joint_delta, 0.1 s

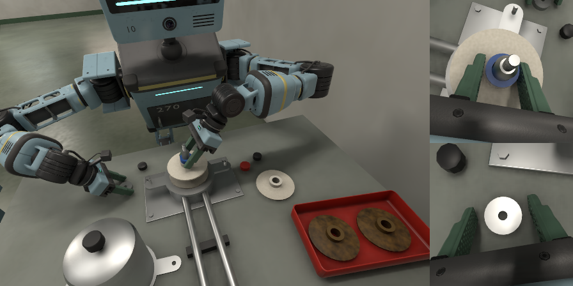R joints 108 73 -79 121 -64 74 -68, 392 -242 18, -20 54 -82, 93 35 0, 62. L joints 132 31 -87 115 -82 53 0, 453 -35 128, 6 -64 -77, -100 -10 0, 39. Torso joints 291. Base. Camera 908 -59 571, -73 18 -65, 28 96 -5

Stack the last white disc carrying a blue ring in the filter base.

L500500500500500500500523 B500500500
